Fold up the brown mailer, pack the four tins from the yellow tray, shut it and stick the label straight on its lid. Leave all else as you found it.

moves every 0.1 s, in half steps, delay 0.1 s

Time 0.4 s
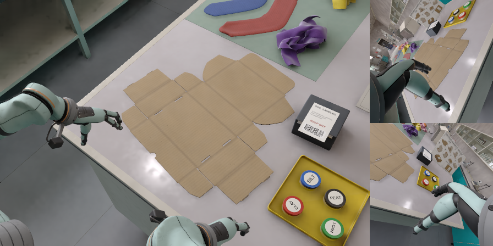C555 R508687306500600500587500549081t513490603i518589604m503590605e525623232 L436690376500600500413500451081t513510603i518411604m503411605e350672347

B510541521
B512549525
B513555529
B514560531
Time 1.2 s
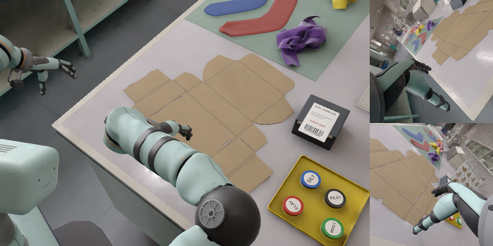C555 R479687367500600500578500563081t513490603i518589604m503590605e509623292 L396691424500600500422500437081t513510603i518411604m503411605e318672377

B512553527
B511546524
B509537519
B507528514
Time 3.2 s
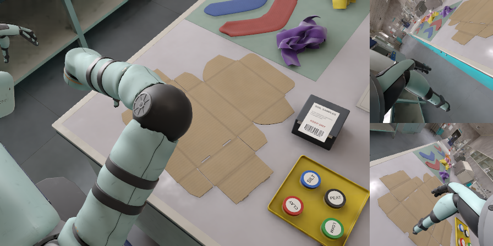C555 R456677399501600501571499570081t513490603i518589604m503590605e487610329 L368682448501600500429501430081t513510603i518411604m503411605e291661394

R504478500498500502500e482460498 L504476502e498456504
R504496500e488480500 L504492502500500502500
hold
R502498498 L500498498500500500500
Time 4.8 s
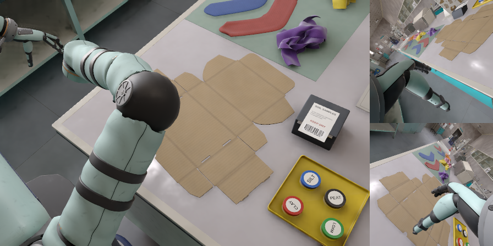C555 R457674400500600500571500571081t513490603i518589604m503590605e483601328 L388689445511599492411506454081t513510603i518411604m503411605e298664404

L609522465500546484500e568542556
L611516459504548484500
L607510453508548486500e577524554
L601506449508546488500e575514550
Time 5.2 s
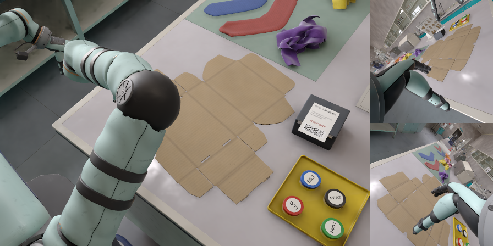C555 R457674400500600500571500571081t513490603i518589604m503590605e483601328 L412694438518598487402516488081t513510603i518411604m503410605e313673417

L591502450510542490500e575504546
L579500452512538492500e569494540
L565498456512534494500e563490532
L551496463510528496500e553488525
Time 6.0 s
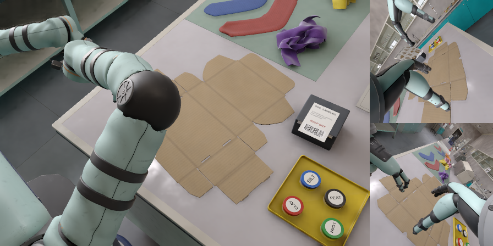C555 R457674400500600500571500571081t513490603i518589604m503590605e483601328 L439696423519598492409521535081t513510603i518411604m503410605e338670432

L500496496
hold
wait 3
L500494496
hold
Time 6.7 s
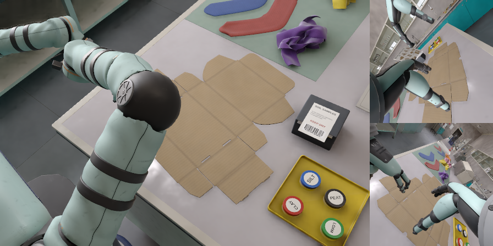C555 R457674400500600500571500571081t513490603i518589604m503590605e483601328 L439696423519598492409521536081t513510603i518411604m503410605e339670433

hold
L500496496
R498498496500500502500
R492502494500502506500
R484508490498504516500e510510502
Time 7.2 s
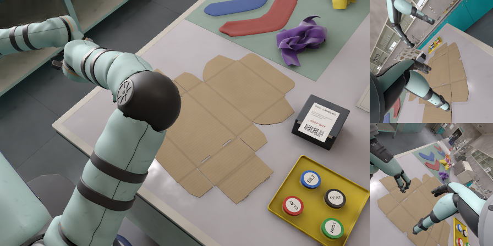C555 R457674400499600500571501571081t513490603i518589604m503590605e483601328 L439696422519598492409521535081t513510603i518411604m503410605e339669433

R474512487495504528500e516514500
R462514483493506538500e524520497
R451514479491510548500e530528497
R441508478492514560500e536534495
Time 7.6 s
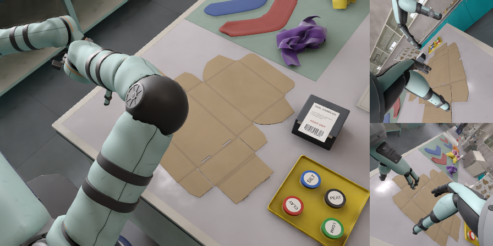C555 R450677397480598496572517568081t513490603i518589604m503590605e486604328 L439696422519598492409521535081t513510603i518411604m503410605e339669433

R431498478490518570500e542538491
R425482480488522580500e546550491
R426464484486528588500e550554485
R434442490483536597500e551558479
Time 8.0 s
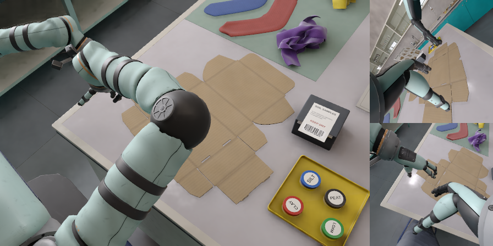C555 R433677393433574495560558555081t513490603i518589604m503590605e495612326 L439696422519598492409521536081t513510603i518411604m503410605e339669433

R450418499481542603500e553568475
R476400511477546609500e553570469
R509388522473552613500e551576463
R547388533469558615500e549582457
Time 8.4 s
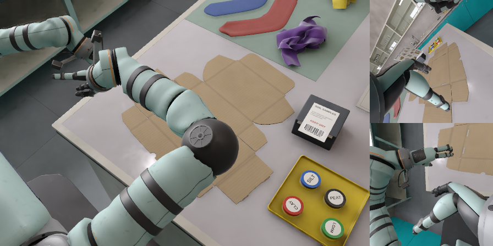C555 R421658394402509516513594531081t513490603i518589604m503590605e505624320 L439696422519598492409521535081t513510603i518411604m503410605e339669433

R587394540465562615500e547582447
R625414541459564615500e540584443
R657444538453564617500e534582439
R677480527449562615500
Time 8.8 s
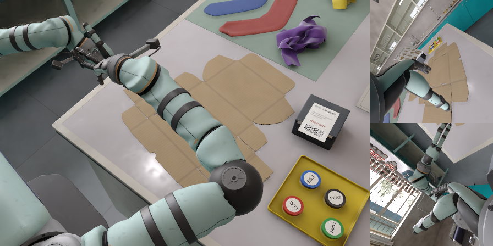C555 R440634405443448563443581515081t513490603i518589604m503590605e515640309 L439696422519598492409521535081t513510603i518411604m503410605e339669433

R686518511445562612500
R684550491445558608500e514568430
R667580471443554604500e508566428
R645604452441548600500e504558428
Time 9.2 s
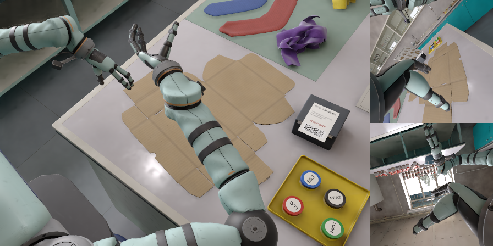C555 R483637409522468592407522530081t513490603i518589604m503590605e520654294 L439696422519598492409521536081t513510603i518411604m503410605e339669432

R616614435440544594500e500550428
R586616422442538588500e494540432
R558610412446532581500e492532434
R534602407448528575500e490524438
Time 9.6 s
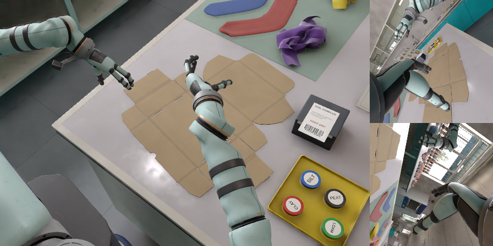C555 R510665396550537578423478560081t513490603i518589604m503590605e520665278 L440695422519598492409521536081t513510603i518411604m503410605e339669433

R514588408450522569500e491518444
R498570410454516563500e489512450
R486556414459512555500e489510456
R482542422465510547500e489506460
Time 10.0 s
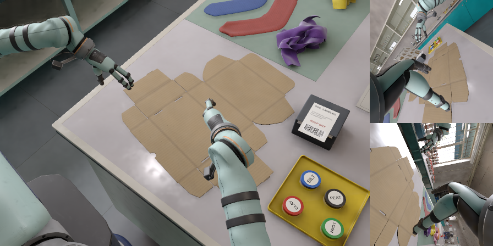C555 R514686375528583548450470581081t513490603i518589604m503590605e518669264 L439696422519598492409521536081t513510603i518411604m503410605e339669432

R480532433469506541500e491504468
R479520445475504533500e493502476
R481512456481504527500e494502482
R485506468486502518500e496500488
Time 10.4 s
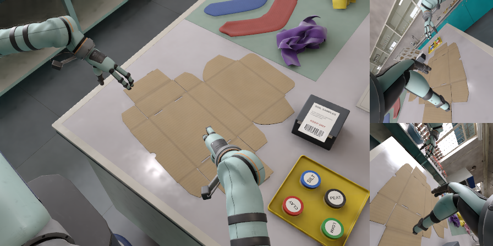C555 R509694359502596526463476590081t513490603i518589604m503590605e516670256 L439696422519598492409521536081t513510603i518411604m503410605e339669433

R491502480492500510500e498500494
R496500490
R498498498498500502500
hold
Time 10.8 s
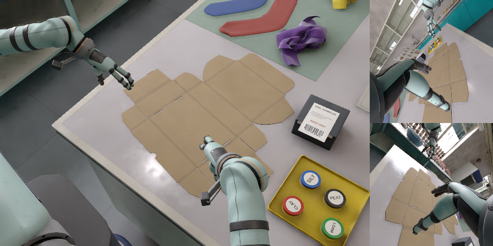C555 R506696355493598520466479591081t513490603i518589604m503590605e515670254 L439696422519598492409521536081t513510603i518411604m503410605e339669433

hold
hold
hold
R498496496
R496494496
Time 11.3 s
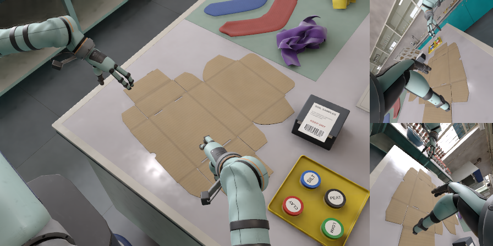C555 R506696355493598519466479592081t513490603i518589604m503590605e515670254 L439696422519598492409521536081t513510603i518411604m503410605e339669433

hold
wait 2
Lm500502500
Li498500500m500517498
Li496500500m500540486
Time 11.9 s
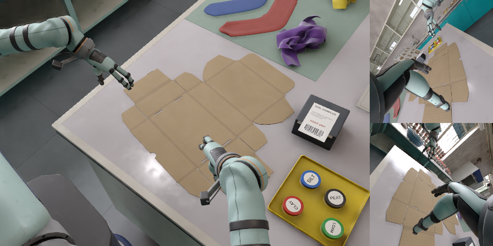C555 R506696354493598519466479592081t513490603i518589604m503590605e515669254 L439696422519598492409521536081t513510603i518411604m503412605e339669433

Li496500500m501547466
Li497500500m502532462
Lm501513473
hold
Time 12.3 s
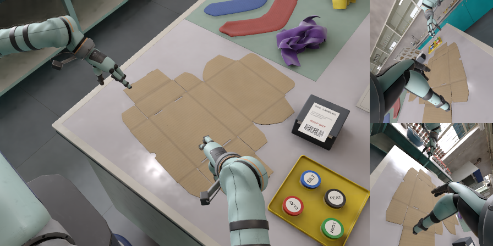C555 R506696354493598519466479592081t513490603i518589604m503590605e515669254 L439696422519598492409521536061t513510603i513411604m505462569e339669433

Lm500501496
hold
Rm500498500
Ri498500500m500483498
Ri496500500m500460486
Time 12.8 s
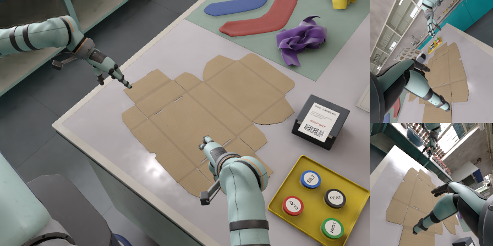C555 R506696354493598519466479592081t513490603i518589604m503588605e515669254 L439696422519598492409521536060t513511603i513411604m505464563e339669433

Ri496500500m501453466
Ri497500500m502467462
Rm501487473
hold
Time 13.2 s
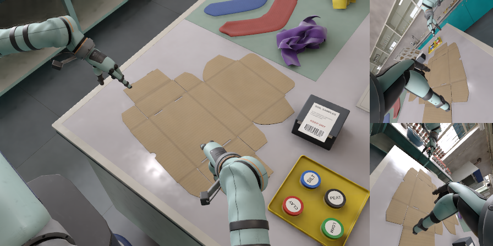C555 R506696354493598519466479592061t513490603i513589604m505538570e515669254 L439696422519598492409521536060t513511603i513411604m505464563e339669433

Rm500500496
hold
E489501
E463504
E429508
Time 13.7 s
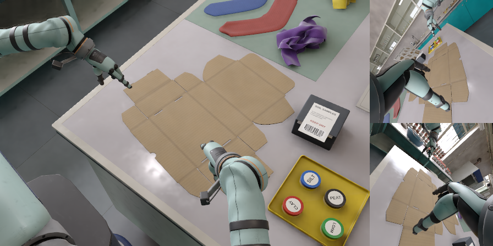C555 R506696354493598519466479592061t513489603i513589604m505537563e515669254 L439696422519598492409521536060t513511603i513411604m505464563e339669433

E399511
E381513
E380513
E395511
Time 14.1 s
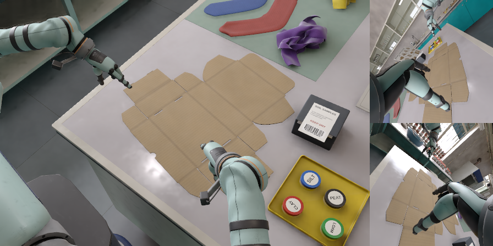C555 R506696354493598519466479592061t513489603i513589604m505537563e515669254 L439696422519598492409521536060t513511603i513411604m505464563e339669433

E424508
hold
hold
hold
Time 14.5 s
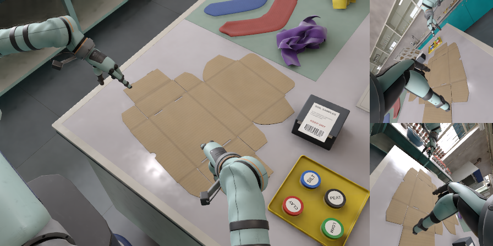C555 R506696354493598519466479592061t513489603i513589604m505537563e515669254 L440696422519598492409521536060t513511603i513411604m505464563e339669433

hold
hold
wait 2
R529514516503514500500t500505501i500496501 L525514529500488497500t500495501i500504501
R561530535506530500500t500509500i500491499 L554530559500476494500t500491500i500509499
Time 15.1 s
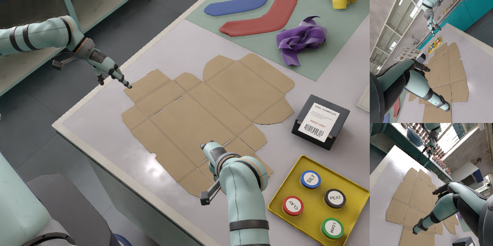C555 R506696354493598519466479592061t513489603i513589604m505537563e515669254 L440696422519598492409521536060t513511603i513411604m505464563e339669433

R571536542508536500500t500511496i500487493 L566534570500474492500t500489496i500513493
R571536542508538500500t500512489i500486486 L565534571500472492500t500488489i500514486
R571534539507538498500t500511487i500490488 L562534569501472493500t500489487i500510488
R568534539508536497500t500507491i500497494 L562534569503472491500t500493491i500503494
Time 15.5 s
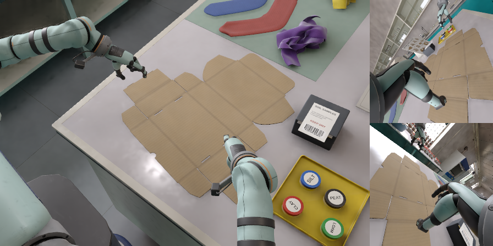C555 R521703364497597525490475596040t513503600i513573598m505537563e515676259 L453703437525597495405525518039t513497600i513427598m505464563e349677433

R568534539508536497500t500504496i500498499 L562532569503470491500t500496496i500502499
R569536540508538497500t500502500i500497500 L563534570503470491500t500498500i500503500
R566540540507534498500t500506500i501492498m500500498 L563538567503474491500t500494500i501508498m500500498
R564544540507530498500t499500500i500498500m501500500 L561544563501476493500t499500500i500501500m501500500
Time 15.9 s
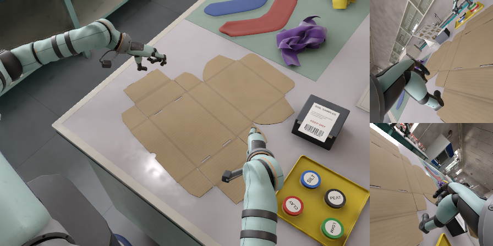C555 R537712373505595530516469594030t513510591i513568592m505537563e513683267 L467712453530595501405530498029t513490591i513433592m505464563e362683431

R559554539506524497500t500500499i500503501 L557552556503482494500t500500499i500497500
R551558537503516497500i499504501m500500501 L548556548504488496500m500500501
R528536520 L528536526503492497500
R507510504 L507510507
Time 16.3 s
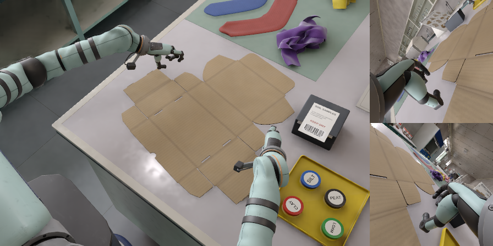C555 R550724382510594532531467589028t513512591i513567592m506537562e511690279 L480724466533594505407534486028t513488591i513433591m506464562e379687427

hold
R496496499501502499500
hold
hold
